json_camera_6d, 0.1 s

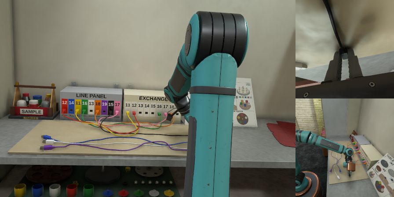R 235 156 1130, 51 83 21, -8 -20 98, 14. Camera 381, 6 -98 -19
{"arm": {"position": [0.235, 0.156, 1.130], "rotation": [-0.855, 0.517, 0.031, -0.085, -0.199, 0.976], "gripper": 0.014}}

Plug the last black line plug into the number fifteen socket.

{"arm": {"position": [0.232, 0.142, 1.129], "rotation": [-0.850, 0.527, -0.019, -0.145, -0.200, 0.969], "gripper": 0.000}}
